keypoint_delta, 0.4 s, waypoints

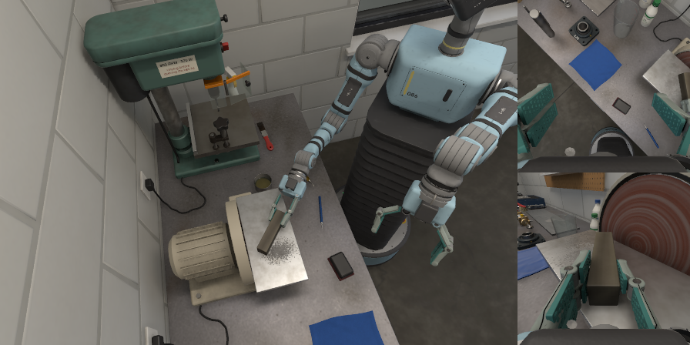R -6 990 450, -45 20 -87, -89 0 45, 34. L 271 711 251, -26 87 -42, -85 0 53, 120. Camera 1178, -6 84 54, 100 7 0

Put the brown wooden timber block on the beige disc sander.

R501500500529500487471500516 L501499501500501499500501499
